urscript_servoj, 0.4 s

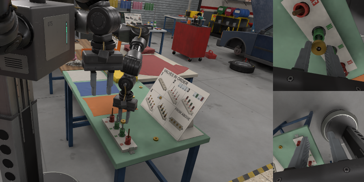R joints 140 41 -125 128 -68 28 -129, 419 -291 412, 0 0 -100, -87 -50 0, 36. L joints 85 4 -113 98 -67 -8 85, 443 44 110, 0 0 -100, -99 15 0, 27. Torso joints 845. Base. Camera 593 -883 697, -10 91 -41, 98 16 11
servoj([2.4391, 0.7076, -2.1901, 2.2270, -1.1826, 0.4954, -2.2521]) # right
rq_move(172) # right
servoj([1.4915, 0.0703, -1.9742, 1.7102, -1.1752, -0.1313, 1.4780]) # left
rq_move(193) # left
set_torso([0.845])
set_base([0.000, 0.000, 0.0000])

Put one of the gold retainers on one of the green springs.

servoj([1.4714, 0.0683, -1.9843, 1.6913, -1.1640, -0.1456, 1.4622]) # left
rq_move(255) # left
set_base([0.000, 0.000, 0.0005])
